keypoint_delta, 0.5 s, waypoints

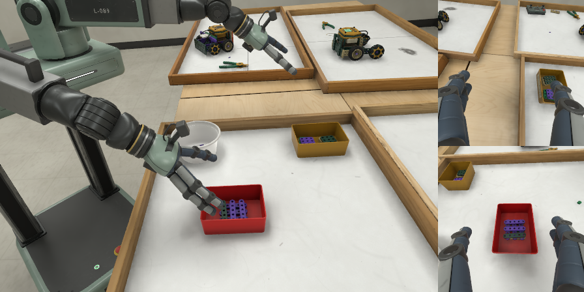R -47 414 464, 75 66 3, 4 0 -100, 126, tips 0 -75 146, 12 74 147, -12 74 147. L 172 327 864, 76 65 2, 3 0 -100, 126, tips 0 75 145, 12 -74 146, -12 -74 147. Camera 524, -5 58 81, 100 8 0

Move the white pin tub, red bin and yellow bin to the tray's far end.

R503500497505501493495501492t500499500i500500500m500499500 L500500501t500500500i500500500m500500500
